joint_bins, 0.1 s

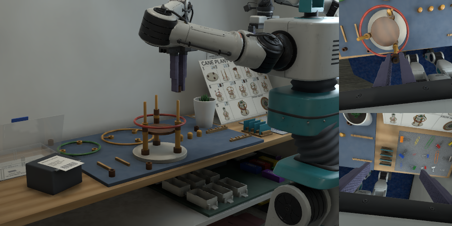R joints 116 46 -94 101 -69 102 -124, 435 -220 304, 0 0 -100, 0 -100 0, 128. L joints 125 67 -106 122 -70 97 -123, 358 289 253, 0 0 -100, 5 -100 0, 19. Torso joints 390. Base. Camera -804 1261 552, 75 -61 -25, -63 -78 0

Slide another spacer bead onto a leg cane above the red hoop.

128 128 128 128 128 128 128 255 124 129 127 129 124 124 128 1 128 128 128 128
